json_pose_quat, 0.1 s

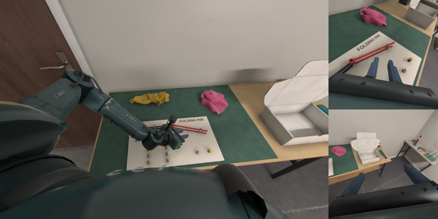R 214 -577 568, 87 -11 -48, 12 -89 43, 110. L 446 84 81, 70 -41 -58, -51 -86 -1, 26. Base. Head 24 48. Camera 101 32 635, 61 27 -75, 41 -91 0
{"right": {"position": [0.214, -0.577, 0.568], "rotation": [0.160, 0.844, 0.165, 0.485], "gripper": 0.110}, "left": {"position": [0.446, 0.084, 0.081], "rotation": [0.119, 0.857, -0.237, 0.442], "gripper": 0.026}, "base": [0.000, 0.000, 0.000], "head": [0.421, 0.843]}

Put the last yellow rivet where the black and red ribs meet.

{"left": {"position": [0.445, 0.026, 0.081], "rotation": [0.142, 0.843, -0.282, 0.436]}}
